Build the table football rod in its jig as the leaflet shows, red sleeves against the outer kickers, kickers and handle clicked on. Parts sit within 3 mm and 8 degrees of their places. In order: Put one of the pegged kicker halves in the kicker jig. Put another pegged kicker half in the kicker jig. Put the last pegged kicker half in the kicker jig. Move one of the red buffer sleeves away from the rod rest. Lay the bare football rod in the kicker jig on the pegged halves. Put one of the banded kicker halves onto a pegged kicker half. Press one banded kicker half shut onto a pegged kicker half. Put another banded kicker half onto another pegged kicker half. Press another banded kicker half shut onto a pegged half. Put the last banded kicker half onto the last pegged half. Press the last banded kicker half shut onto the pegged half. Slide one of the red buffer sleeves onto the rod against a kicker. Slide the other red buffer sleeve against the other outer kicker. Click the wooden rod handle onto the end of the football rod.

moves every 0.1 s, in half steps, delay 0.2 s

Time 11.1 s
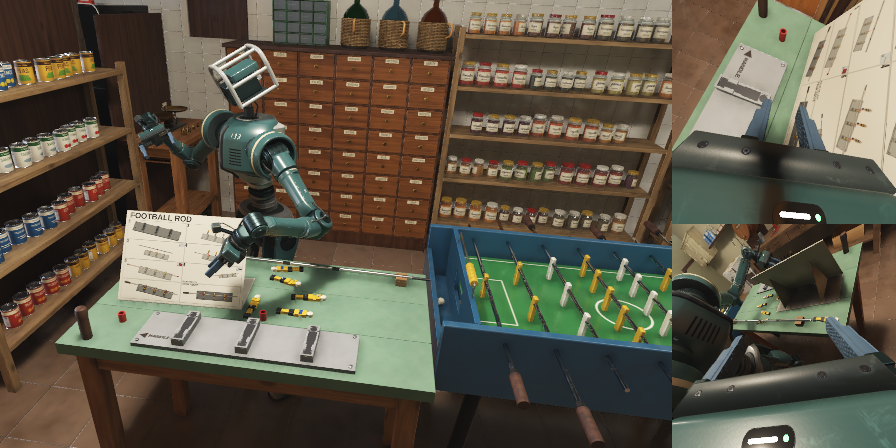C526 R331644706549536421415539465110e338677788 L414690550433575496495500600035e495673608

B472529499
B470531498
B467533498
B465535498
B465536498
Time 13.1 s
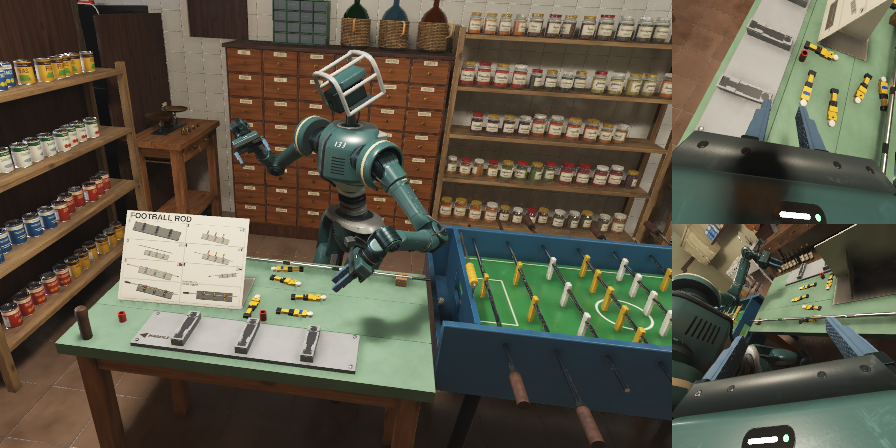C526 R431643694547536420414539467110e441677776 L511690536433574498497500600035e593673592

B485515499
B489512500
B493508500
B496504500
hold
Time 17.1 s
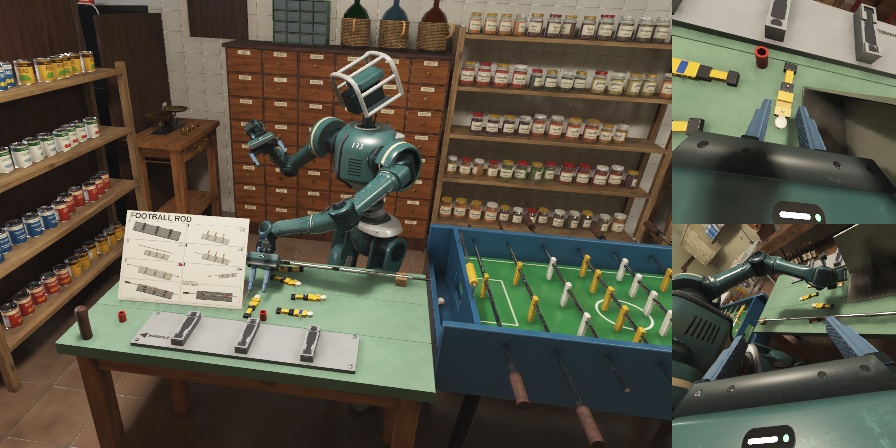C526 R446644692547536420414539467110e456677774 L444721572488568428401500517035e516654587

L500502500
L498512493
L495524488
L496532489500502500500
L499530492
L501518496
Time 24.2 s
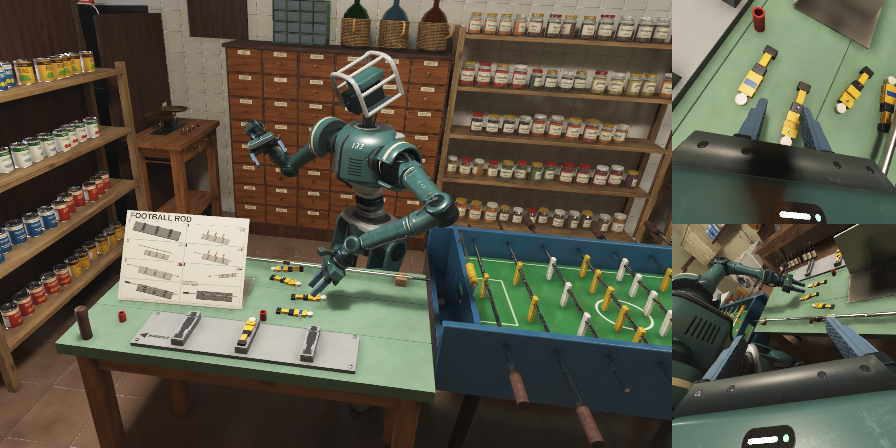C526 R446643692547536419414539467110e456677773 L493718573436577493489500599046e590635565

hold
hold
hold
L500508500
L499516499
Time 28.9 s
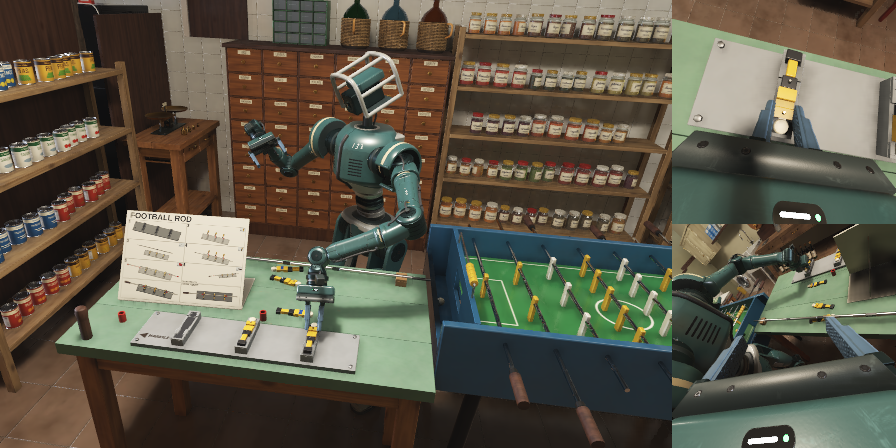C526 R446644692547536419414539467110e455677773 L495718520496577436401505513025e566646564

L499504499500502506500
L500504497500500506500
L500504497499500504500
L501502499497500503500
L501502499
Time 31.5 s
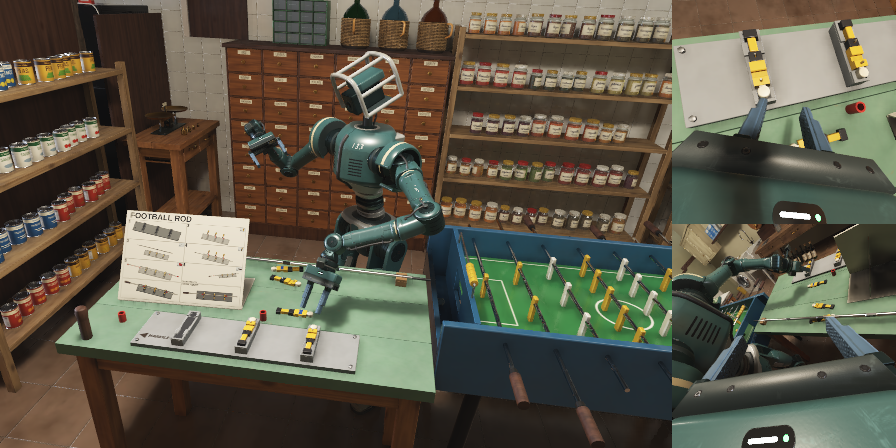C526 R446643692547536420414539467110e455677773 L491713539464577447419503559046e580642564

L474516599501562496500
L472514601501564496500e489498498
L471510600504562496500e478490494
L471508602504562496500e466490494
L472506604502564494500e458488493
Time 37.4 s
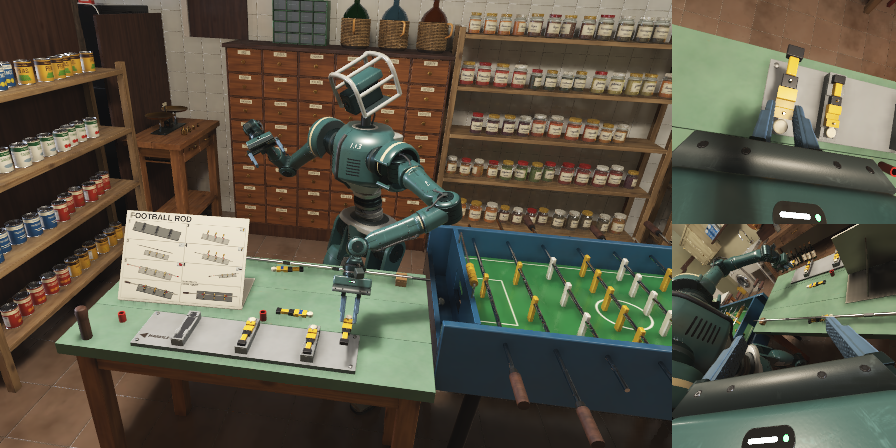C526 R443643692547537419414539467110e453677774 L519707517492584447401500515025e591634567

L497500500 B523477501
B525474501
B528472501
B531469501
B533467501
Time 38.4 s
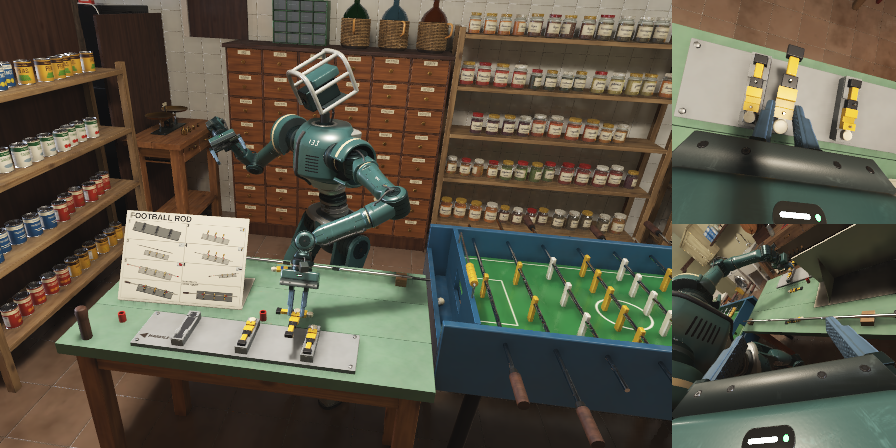C526 R402643697547536420414539467110e411677779 L479707522492584446401500514025e551634573

B539461501
B538462501
B537463501
B537464502
B536465502
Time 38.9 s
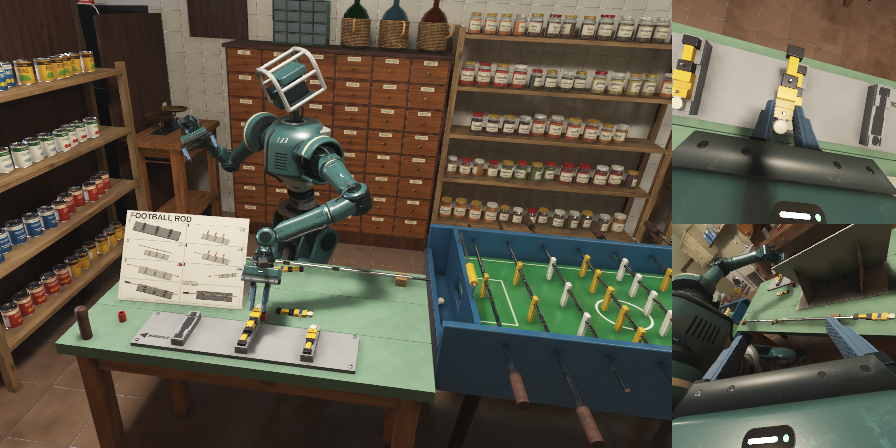C526 R372644701548536420414539466110e381677783 L450707526493584446401500514025e522634578

B534466501
B532468501
B529471501
B527473501
B524476501
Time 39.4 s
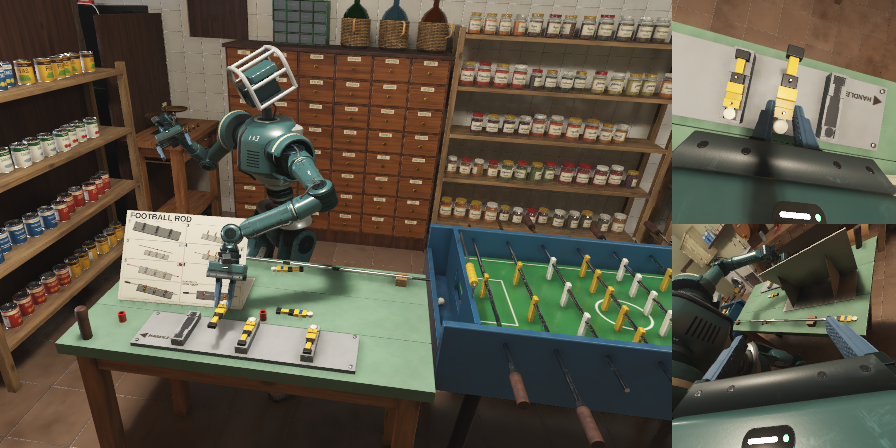C526 R345644704548536420414539466110e354677786 L425707530493584446401500513025e496634582

B521480501
B517483500
B514486500
B511489500
B507493501
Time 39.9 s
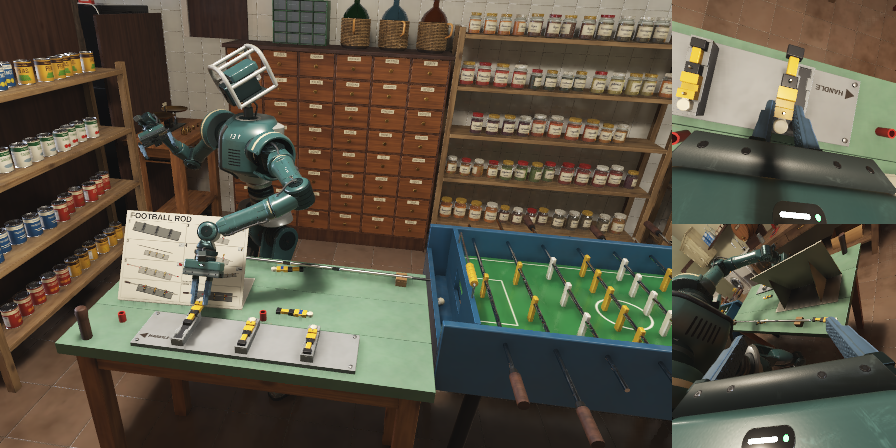C526 R328644706549536421415539465110e336677788 L408707532493584446401500513025e479634584

B503496500
hold
hold
hold
hold
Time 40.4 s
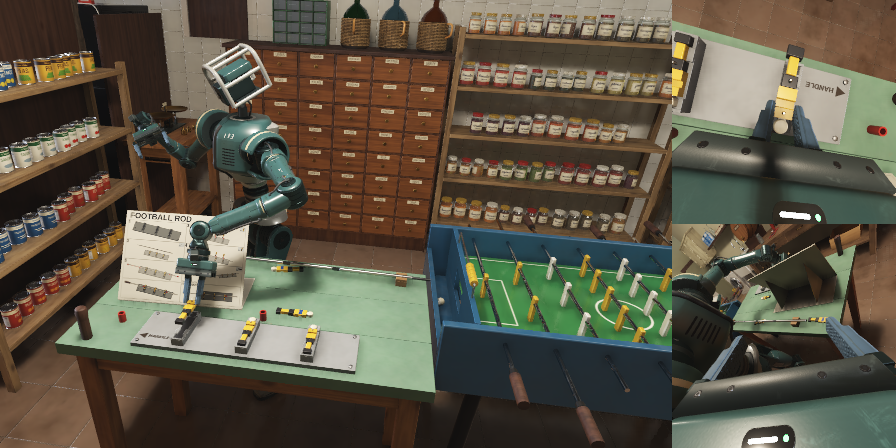C526 R323644706549536421414539465110e331677789 L403707533493584446401500513025e474634585

L496508499
L494518498
L490532499
L487540502
L489534504500502500500
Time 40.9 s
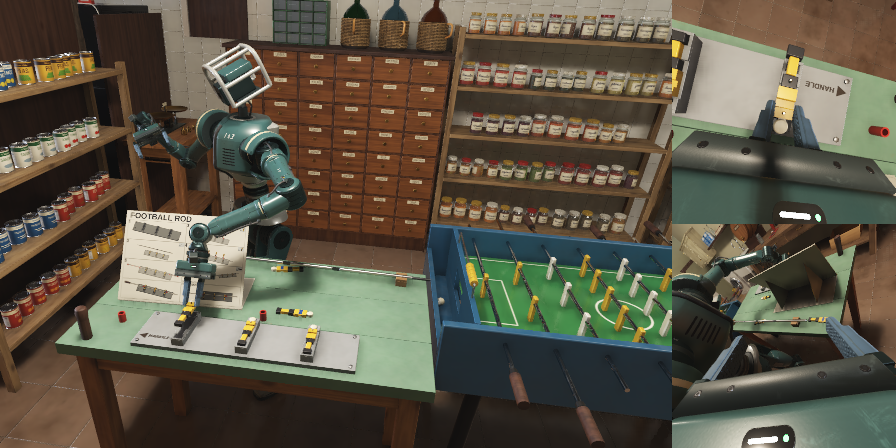C526 R323644706549536421414539465110e331677789 L402709532493584446401500513025e473635584

L494524500
hold
L500504500
hold
hold
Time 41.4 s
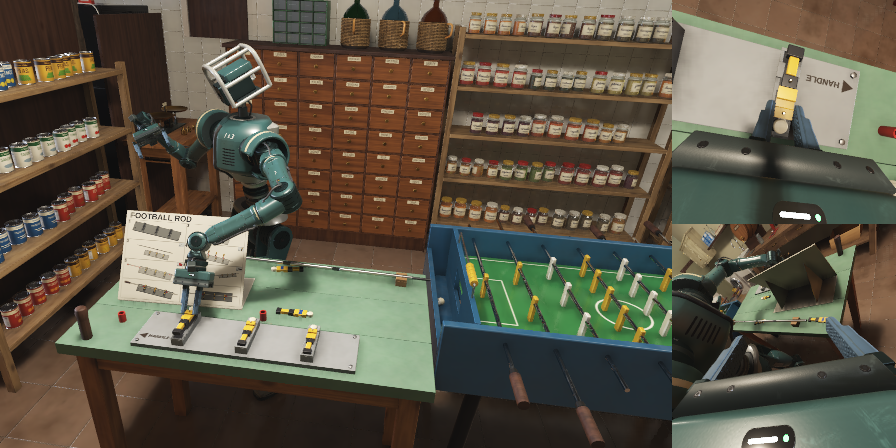C526 R323644706549536421414539465110e331677789 L400716533492584446401500514025e469638583

L501502501498498496500
L504506501499498492500
L503510503501500493500
L501510501501500496500
L500508500
L497506500499500501500
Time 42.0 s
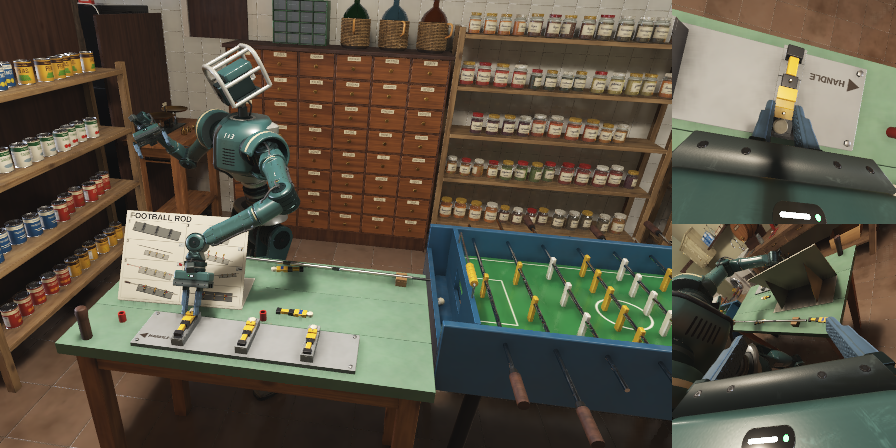C526 R323644706549536421414539465110e331677789 L401718533496584446401504513025e467638583

L497506500499500504500
L499504499499500507500
L500502497499500507500
L501502499499500504500
L501504499
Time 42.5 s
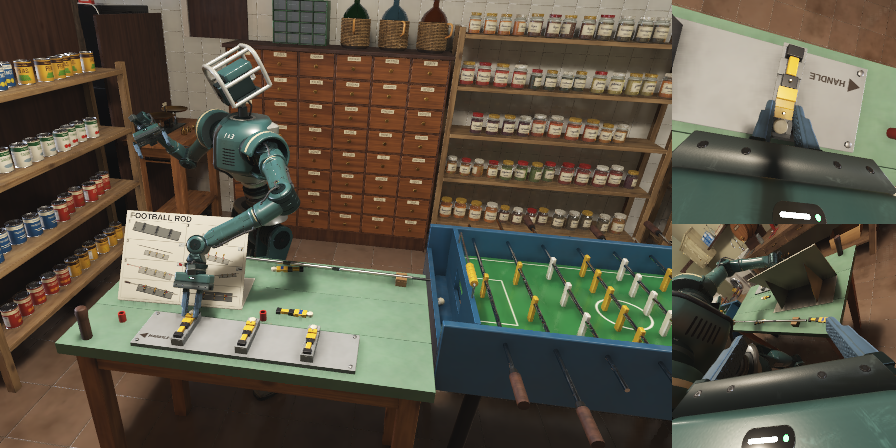C526 R323644706549536421414539465110e331677789 L400719533494584446401501513025e467639583

L500504500499500501500
hold
hold
L501502501500500500510
L501502501500500500509
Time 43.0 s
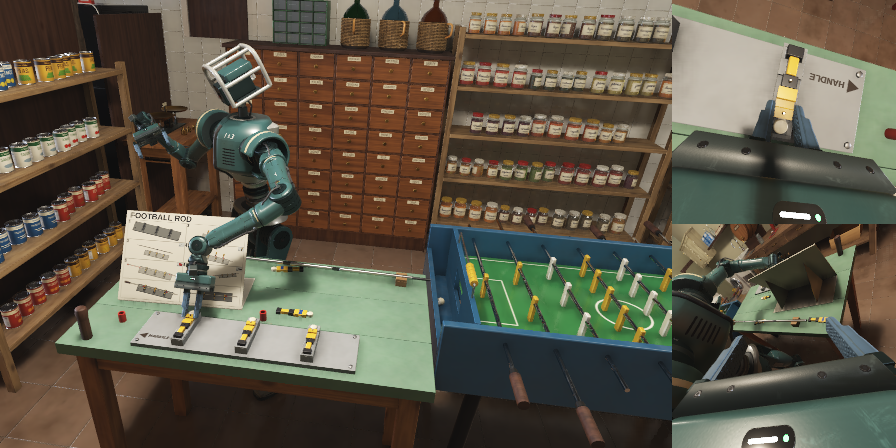C526 R323644707549536421414539465110e331677789 L401720533492583445401500513025e468639583

hold
hold
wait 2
L500486500501500501500
L503470503504496504510
L509454508515488513500
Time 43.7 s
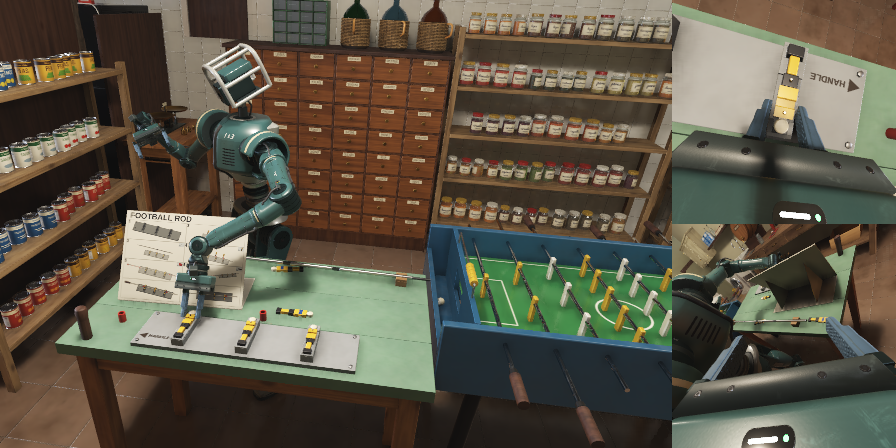C526 R323644706549536421414539465110e331677789 L401720533492583445401500513034e468639583

L514446515525480523500
L513454519535472533500
L510468519539468537500
L502480515541466539500
L495488514539464537500
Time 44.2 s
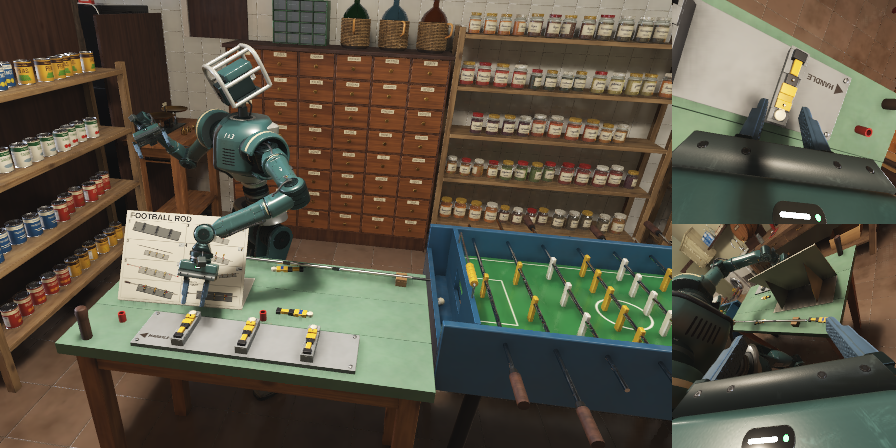C526 R323644707549536421414539465110e331677789 L403709536485590459402482497044e477634586

L489494512539462537500
L485496511541460539500
L481500510540460536500
L475502507540460536500
L469504505539460537500
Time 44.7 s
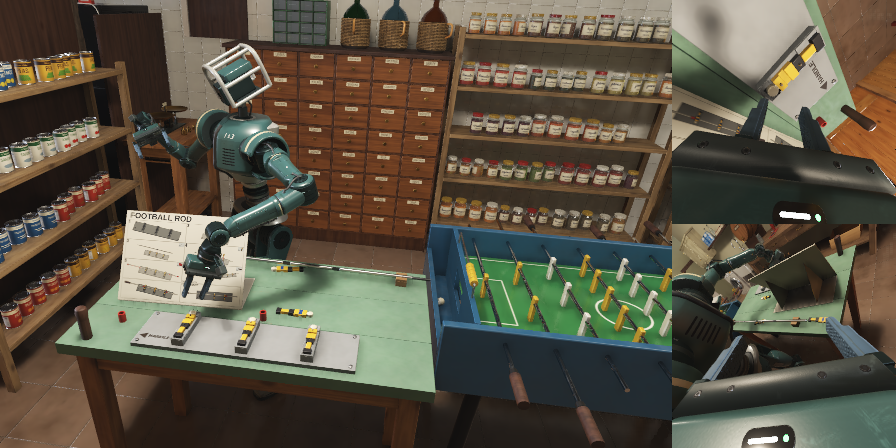C526 R323644706549536421414539465110e331677789 L402706539461591483422458454044e483633589

L465506504539458534500
L460508502539458532500
L453510501539456532500
L448512499539456532500
L439514497537454530500e472518489
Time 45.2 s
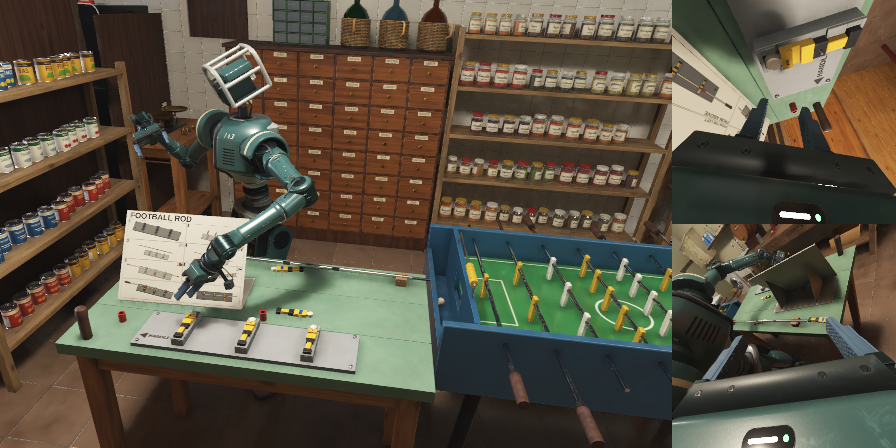C526 R323643706549536421414539465110e331677789 L393707541437578494462463415044e481635588

L425518498537454525500e459520486
L412522497537454519500e444524482
L404528503532460509500e424516478
L404528506525468498500
L409528510515480486500
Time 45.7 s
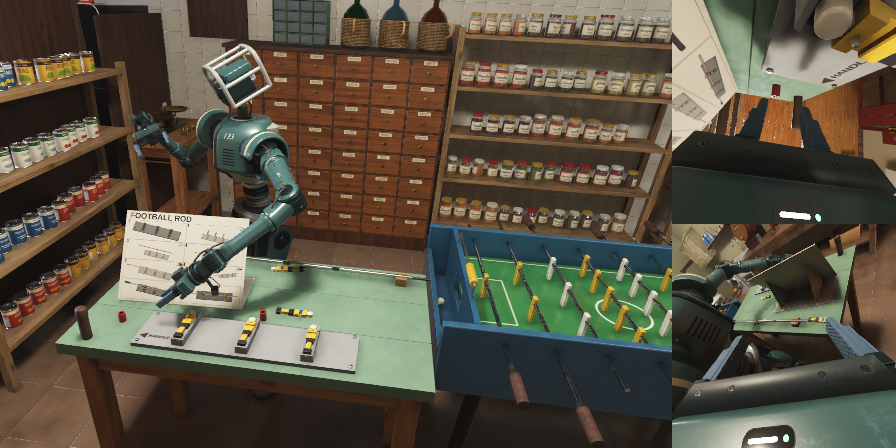C526 R323643706549536421414539465110e331677789 L375712540423562487510492401044e471641584

L423528509506492478500
L446522503500498482500
L470520500498502487500
L489514501498502493500
L496506502500500497500
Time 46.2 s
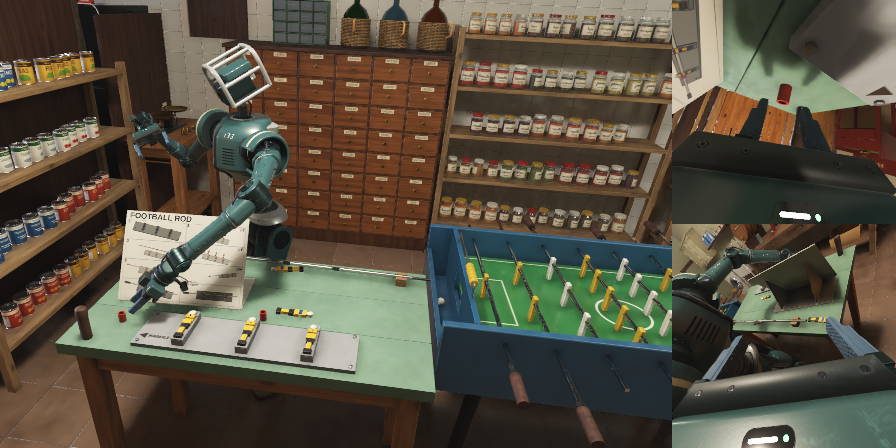C526 R323644707549536421414539465110e331677789 L352719542432571483526501403044e444636580

hold
L501500501
L500502500
L496508496
L488514495
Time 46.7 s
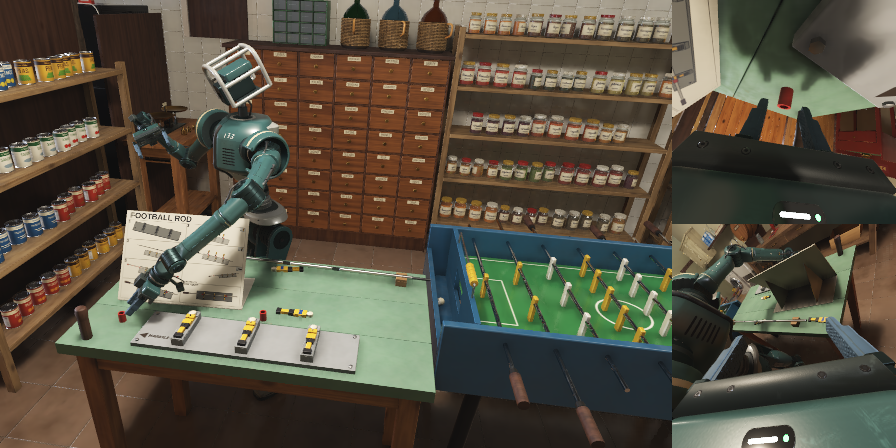C526 R323644706549536421414539465110e331677789 L351721542434573483525500403044e440636580

L478520494
L473524492
L475520492
L481516494
hold
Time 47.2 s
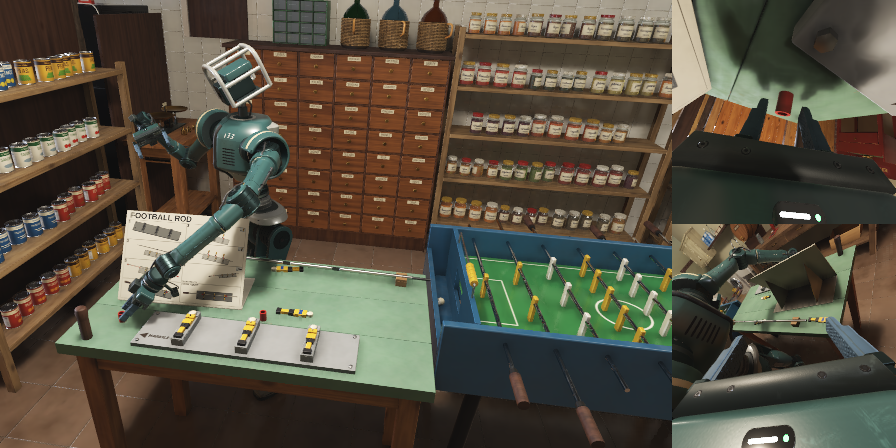C526 R323644706549536421414539465110e331677789 L346725540434573483525500403044e436641581

L497502500
hold
L500500500500500500471
hold
hold
L500500500
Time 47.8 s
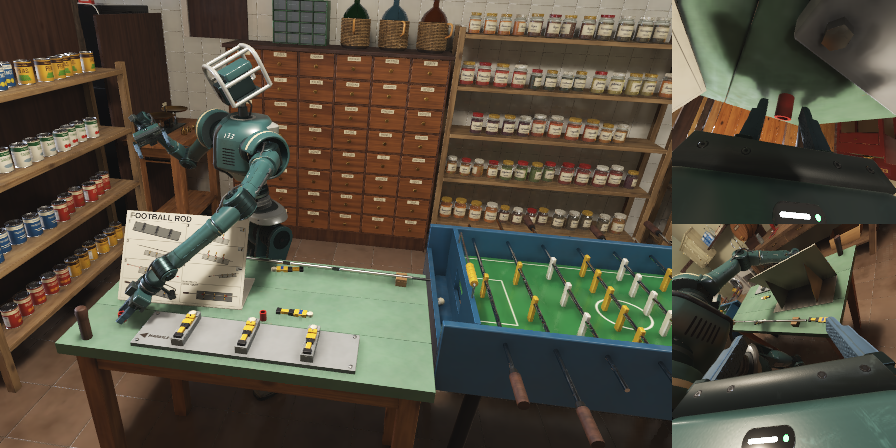C526 R323644706549536421414539465110e331677789 L344727539434573483525500403040e433644582

hold
hold
hold
L500500500500500500493
L500500500500500500504
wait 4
L504486496500498506500
L513472488502494513500
L535462472503482524500
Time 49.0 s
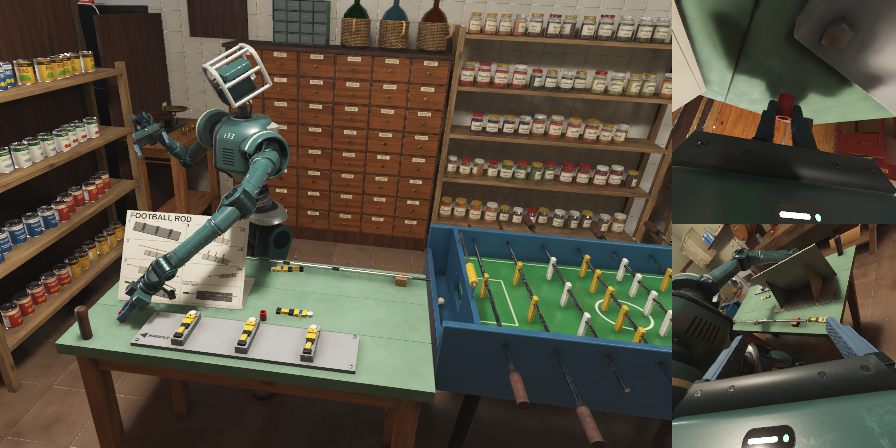C526 R323644706549536421414539465110e331677789 L344727539434573483525500403021e433644582

L558456458503468532500
L582452444504456535500
L595454437506446532500
L604460437507440528500
L611468441510436522500
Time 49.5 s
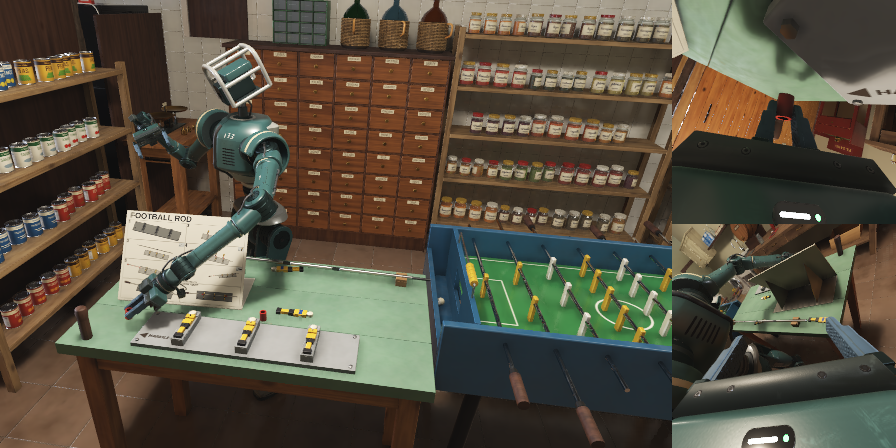C526 R323643706549536421414539465110e331677789 L356717531425557468545510411021e452645581

L616474447511436515500
L618476454511434512500
L622478461512432508500
L623482470513434503500
L629484478516434500500
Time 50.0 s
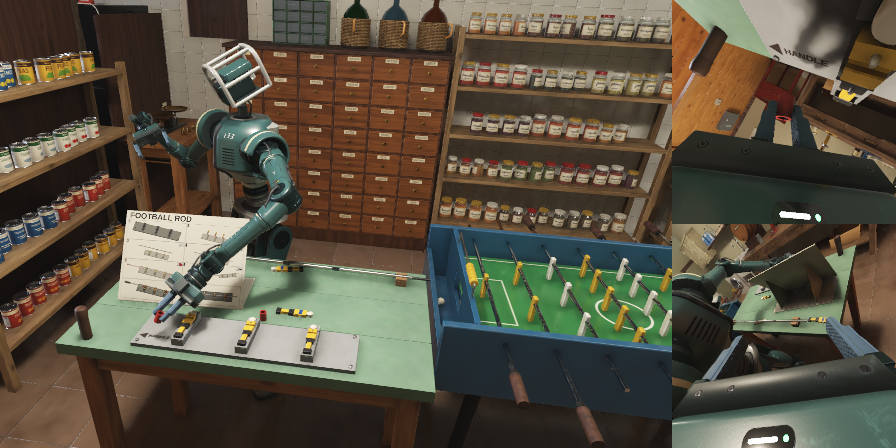C526 R323644706549536421414539465110e331677789 L387708516445548431583529453021e470638584

L631486485516434500500
L631488493517434499500
L632492502518436497500
L635494513517436496500
L634496520517438496500
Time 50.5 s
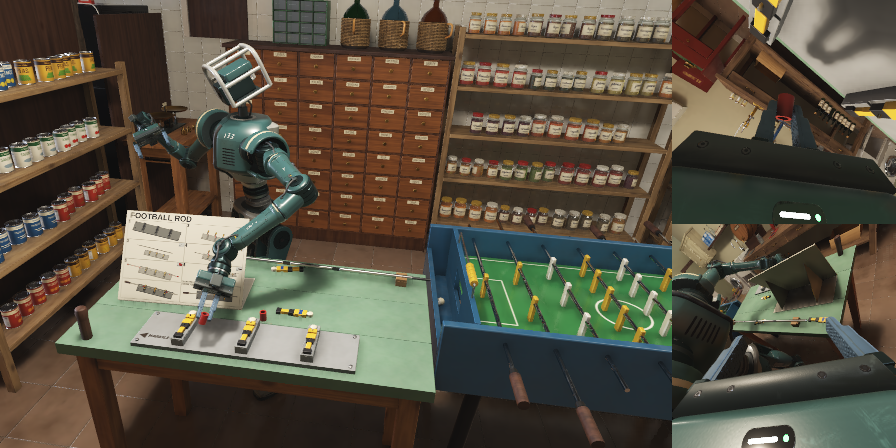C526 R323644706549536421414539465110e331677789 L422703511492557419593533514021e482633588

L634498530517440496500
L630502537517444496500
L629506547518448495500e534496525
Re499502499 L624508553515452495500e537502530
L620510561515454495500
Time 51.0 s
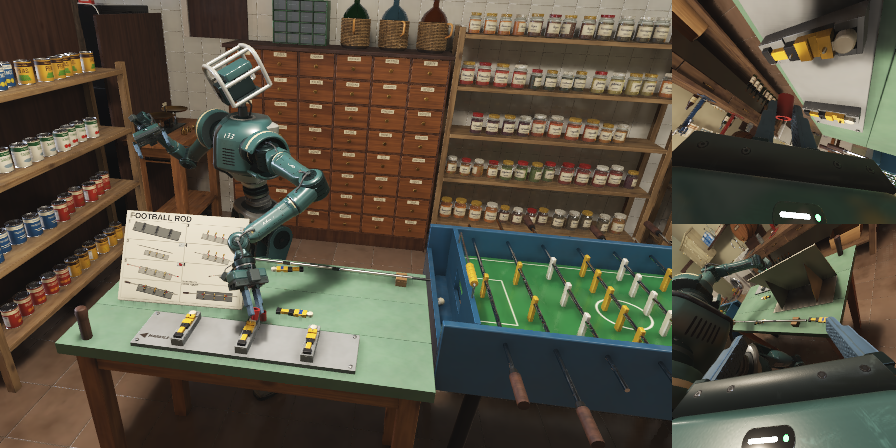C526 R323644706549536421414539465110e331677789 L459702518537569438570524568021e491630594

L613514568514458496500
L611518574512464495500
L605520577511468496500
L600526580511472496500e541494544
L597530583510474495500e538496547
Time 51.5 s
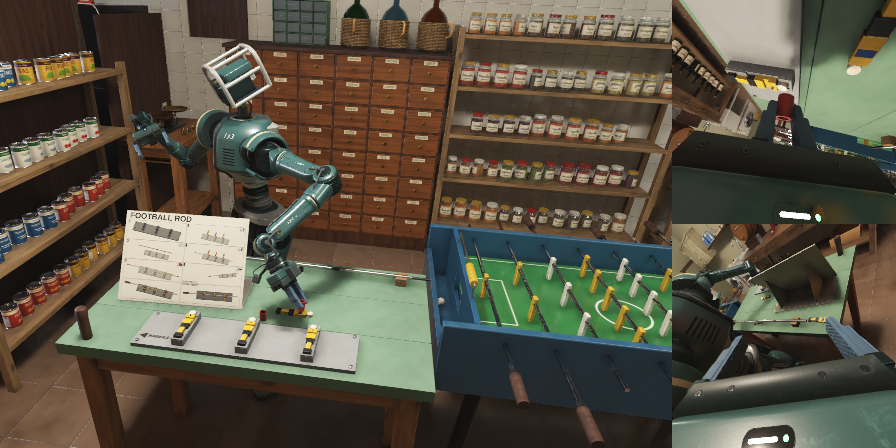C526 R323644706549536421414539465110e331677788 L491705536560573467538511592021e502629604

L589532584508480497500e534496546
L583538587507484498500
L569542579506490500500
L555542567504494498500
L537538546503496500500
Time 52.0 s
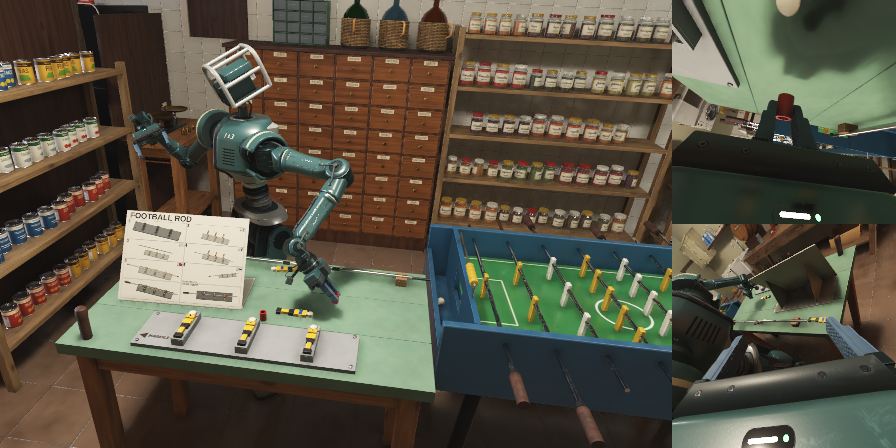C526 R323643706549536421414539465110e331677788 L517714559567573487517502599021e512627616

L519530524
L506516511
hold
hold
hold
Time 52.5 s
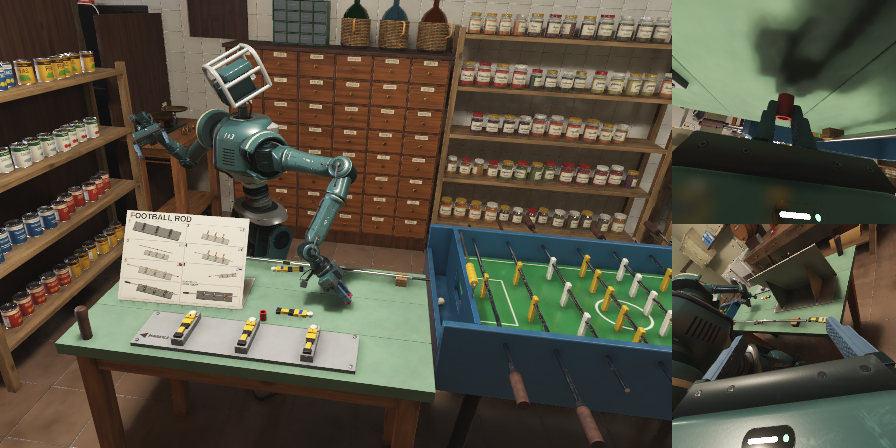C526 R323644706549536421414539465110e331677788 L526722570567573490514500599021e514627619

L501510499
L501520499500498497500
L500522497
L499518499500500500500e496514489
L499516501
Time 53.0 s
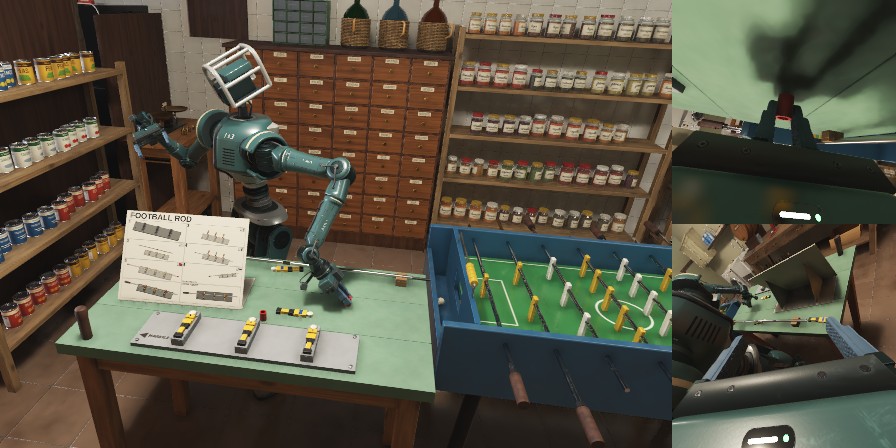C526 R323644707549536421414539465110e331677788 L526725570568573491513500599021e513627617

L499518501
L499520501
hold
hold
L499512501
L500504500500500506511
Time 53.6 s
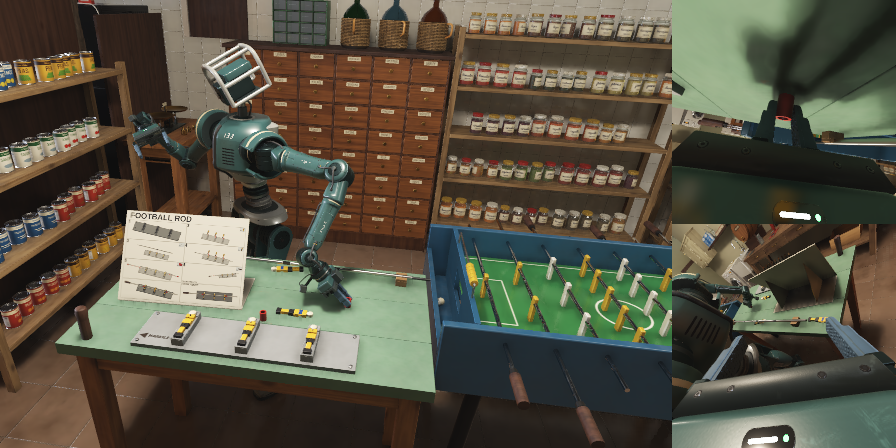C526 R323644707549536420415539465110e331677788 L526726570570571491513500599021e511629616

L500502500
hold
hold
L499498501
hold
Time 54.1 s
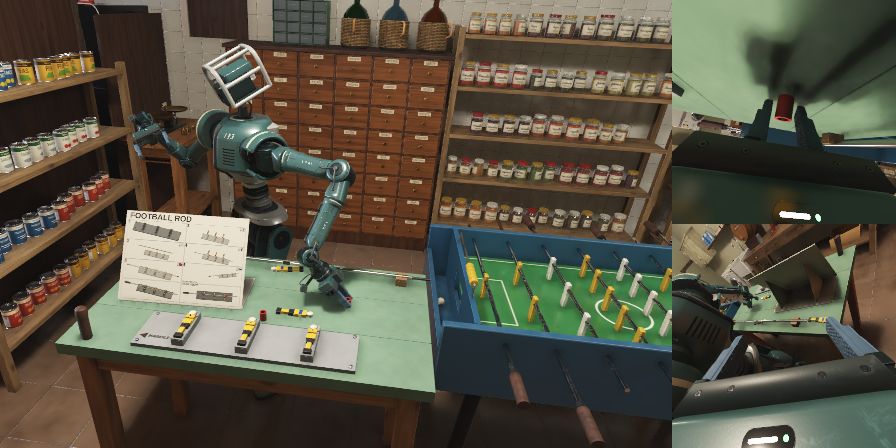C526 R323644707549536421414539465110e331678788 L526726570568573491513500599032e512629617

hold
R495494493504502504460 L492488501
R488484484510506509460 L479474497
R478470470519512514460 L458456490501500501500
R469460459524520518460 L439444481502500504500
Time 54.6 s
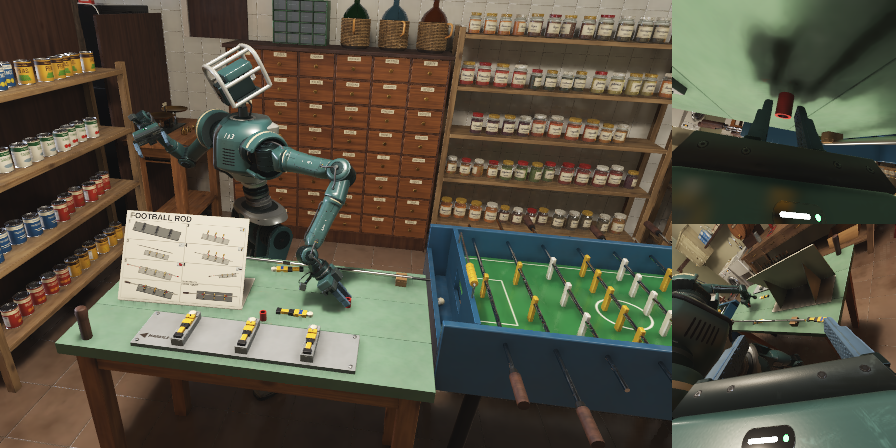C526 R322642705547539421413538467100e330676789 L524724570568573491513500599032e513628617

R459458456523528523460 L427442473502500507500
R456462459519532524460 L422448468502500507500
R452464460516536525461e457430476 L414448461503500508500e484512473
R449462461516540525500e453450450 L405446456504500511500e478516465
R452456460516540525500e449452431 L398446452502498513500e469514457
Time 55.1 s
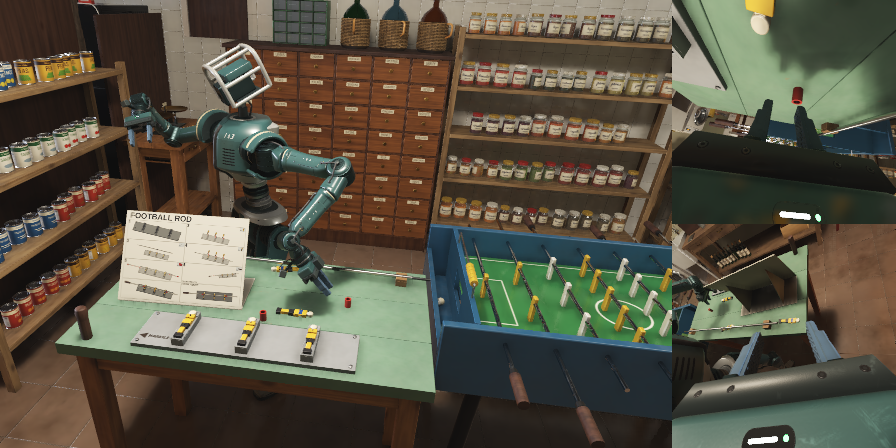C526 R313633695519562424403523494055e315652791 L506710563564577492513500599032e512627617

R462452464517538523500 L396446451502498515500
R475454470517530517500 L395446453503498518500
R486464480513518512500 L394446454504496520500
R491480489507510507500 L394444454503496521500
R496492496 L392440456503496524500
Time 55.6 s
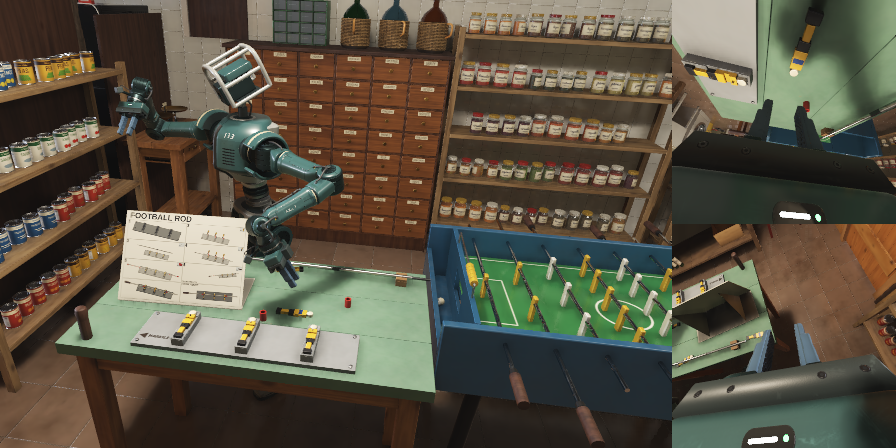C526 R303621685483573434404502527030e303638772 L478695550552585495511499599032e503630605

L393438461503494527500
L396436464502494528500
L396430467501494533500
L395424474502492537500
L398416482504492541500
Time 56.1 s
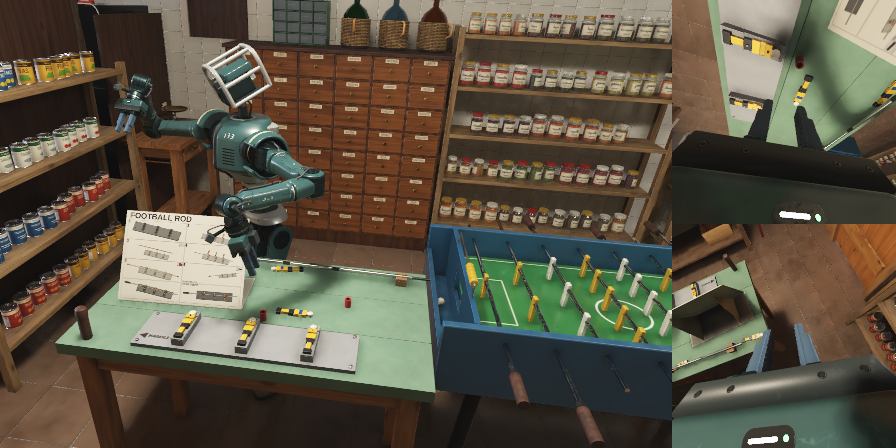C526 R302619684480574436405500530030e301635768 L448678539529596500506499600032e488629592

L406410492503490545500
L411402504500490551500
L420394518502490555500
L433388531501490557500
L445384545498492560500
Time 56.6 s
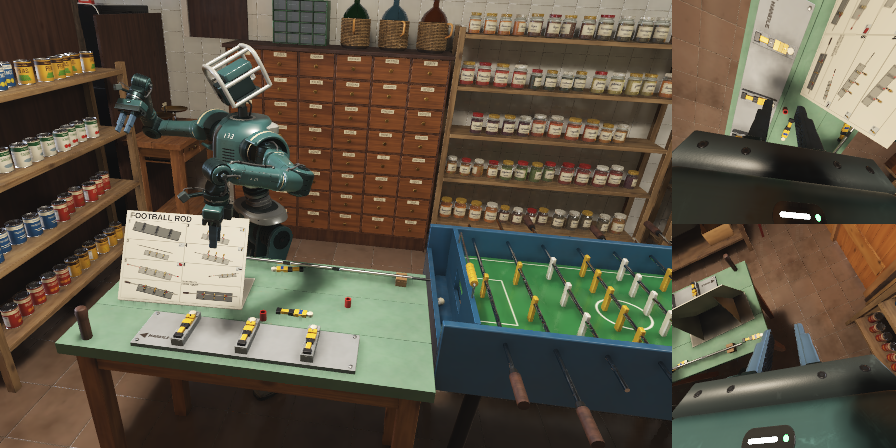C526 R302619684480574436405500530030e301635768 L422654537487599502498498600032e479625587

L455390551497496558500
L463400548496500550500
L470422537495502539500
L476446524496502526500
L487470512498500514500
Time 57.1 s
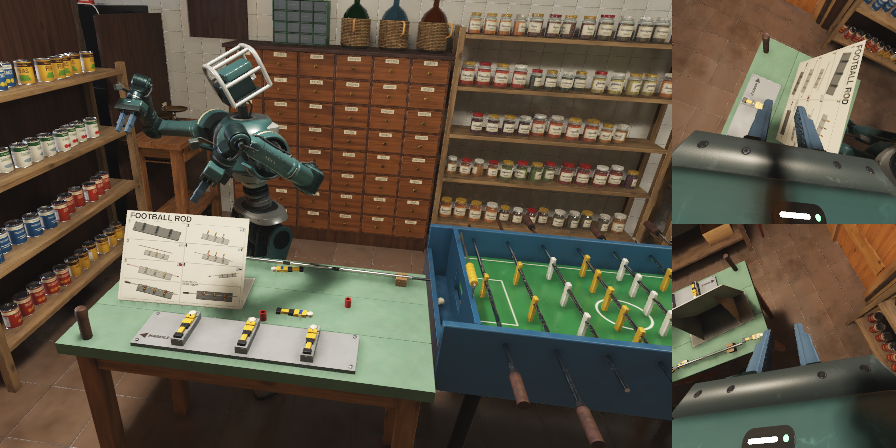C526 R302619684480574436405500530030e301635768 L408625548440580498495499600032e486624590

hold
L500500500
hold
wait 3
B500501503
B500501509
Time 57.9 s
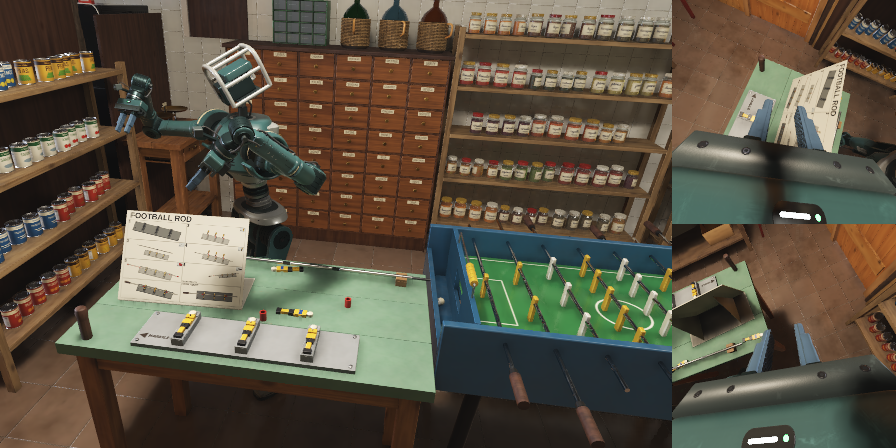C526 R302619684480574436405500530030e301635768 L406620550433574497495500600032e487625591

B500502517
B500503524
L500500500 B499504530
B499504535
B500505541
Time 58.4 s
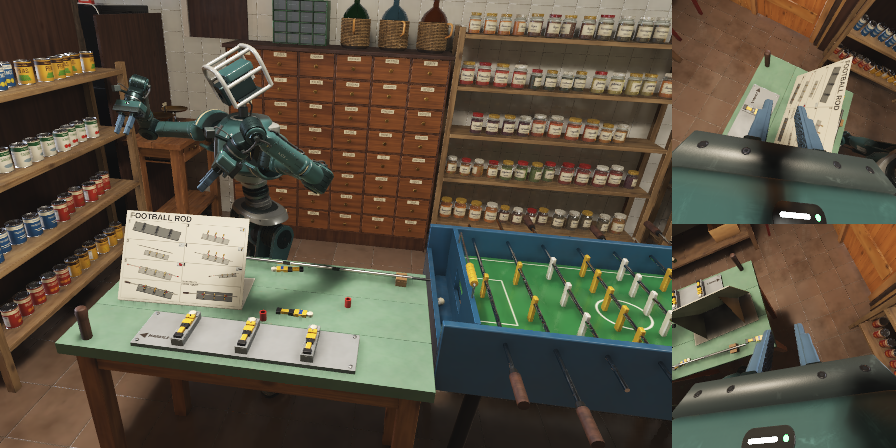C526 R305619677484574435403500524030e299635762 L416620549434574493489500599032e493625594

B500505547
B499506553
B499507559
B499508564
B500508567
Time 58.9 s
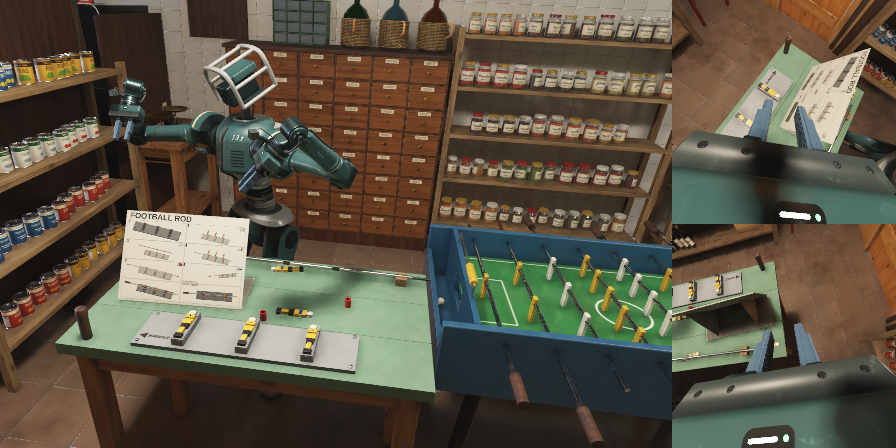C526 R314620655495574433400500507030e294635739 L446620549436574482472500596032e513625605

B499509571
B499509575
B499509577
B499509579
B499510581
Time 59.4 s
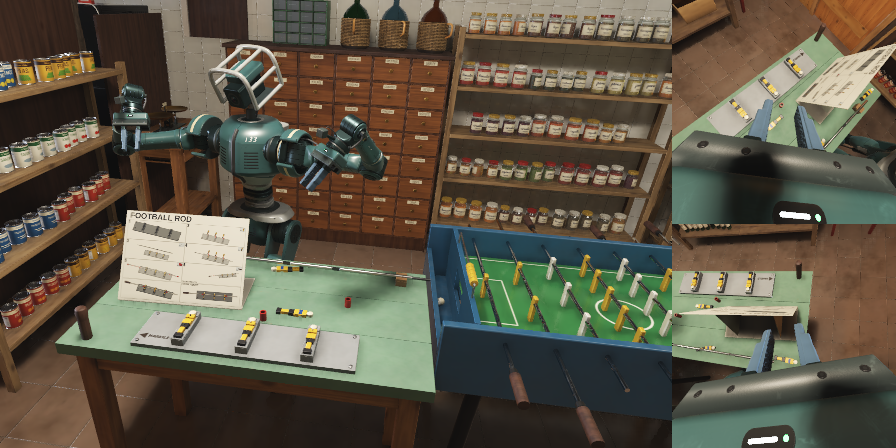C526 R336619625513574434402500480030e294635702 L492620558443574465447500585032e541625630

B499510584
B499510584
B499510585
B499510583
B499510582
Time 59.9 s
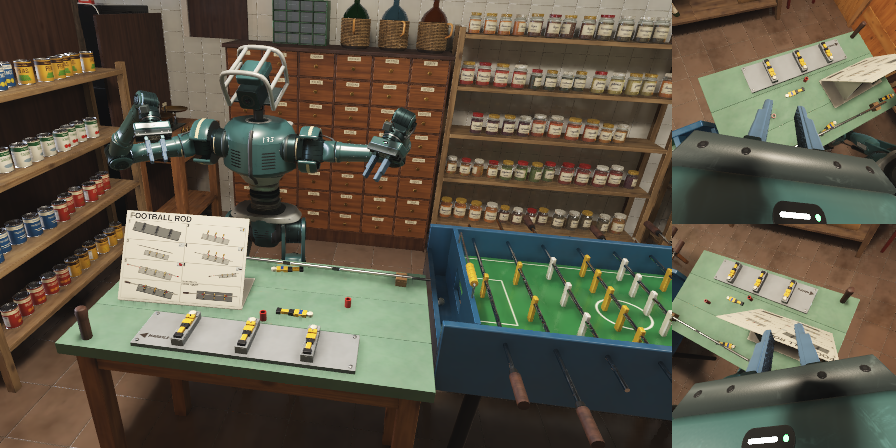C526 R371619600533574442413500451030e307635660 L539620584457574449424500565032e563625667

B498510581
B498509579
B499509577
B500509575
B499508570
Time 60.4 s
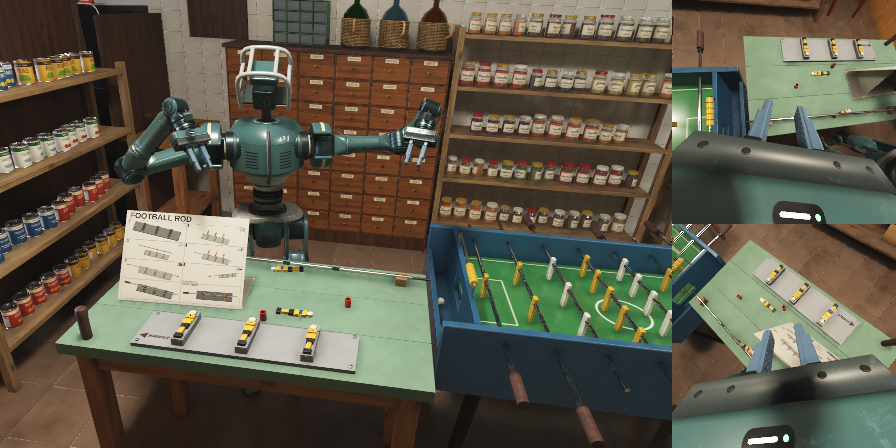C526 R411619586549574455432500426030e332635624 L576620623474574438408500538032e573625710

B499508567
B499508563
B500507558
B500506552
B499505547
